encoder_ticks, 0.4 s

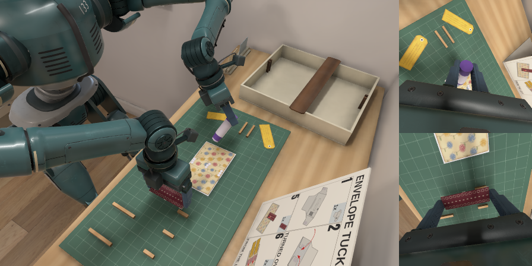R joints 104 29 -114 96 -81 71 -27, 480 -117 73, 4 0 -100, 100 1 4, 95. L joints 96 36 -98 110 -115 84 -58, 509 140 120, 45 12 -88, 65 -72 24, 23. Torso joints 336. Base. Camera 727 -378 665, -36 57 -74, 85 53 0
3234,2377,746,3142,1126,2852,1739,95,3136,2458,933,3299,736,3004,1384,23,336,0,0,2048

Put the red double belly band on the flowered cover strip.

3202,2196,766,3006,1156,2849,1784,89,3051,2592,1016,3129,984,2904,1323,0,335,0,0,2048
